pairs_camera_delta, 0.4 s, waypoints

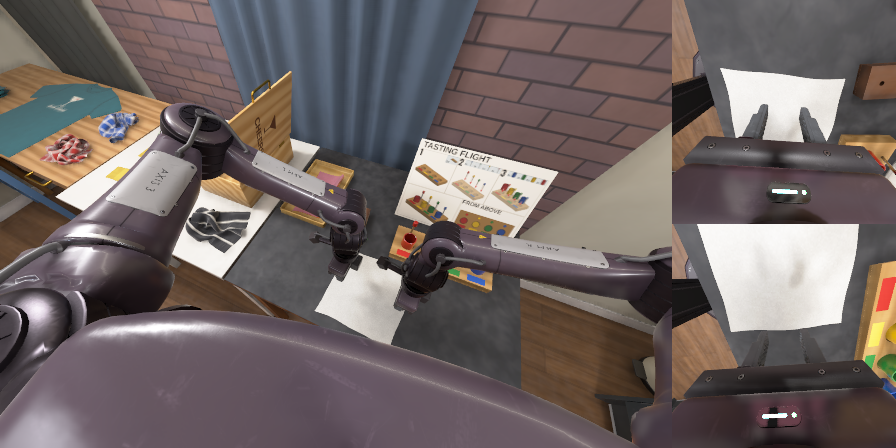R 188 212 639, 0 55 83, 46 -74 49, 45. L 25 142 686, 0 55 83, 47 -74 49, 45. Base. Camera 753, 0 -55 -83

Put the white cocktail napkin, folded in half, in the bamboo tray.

R: position x=-1 y=-2 z=+3 rotation rx=-0.3 ry=+0.1 rz=-0.1 | L: position x=-1 y=-2 z=+3 rotation rx=-0.3 ry=+0.1 rz=-0.1 | base forward=+2 left=+0 turn_left=+0.2
